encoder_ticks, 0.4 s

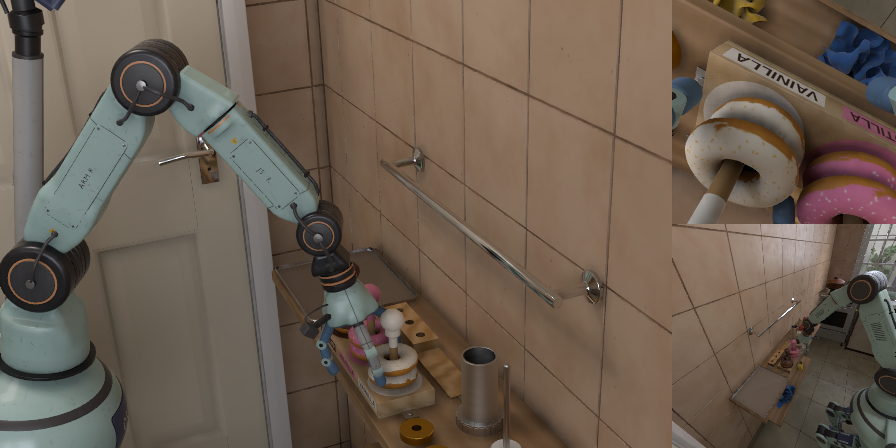R joints 14 20 113 -1 22 -106, 467 -136 63, 24 -11 -96, -6 99 -13, 115, tips 0 -66 147, 57 33 147, -57 33 147. Torso joints 189. Base. Camera 233 -1442 903, 14 90 -40, 98 -18 -7
2209,2272,3335,2033,2296,836,115,0,-66,147,57,33,147,-57,33,147,189,0,0,2048

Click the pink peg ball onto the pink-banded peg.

2215,2276,3328,2040,2299,825,115,0,-66,147,57,33,146,-57,33,146,189,0,0,2048
